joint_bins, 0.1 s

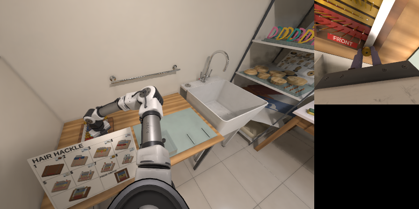R joints 13 99 -115 95 98 -64 34, 697 263 825, 1 0 -100, 70 -72 0, 24. Torso joints 674. Base. Camera 252 -15 1474, 74 -14 -66, -18 -98 0

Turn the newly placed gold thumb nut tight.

127 129 126 128 129 130 172 0 129 128 128 128
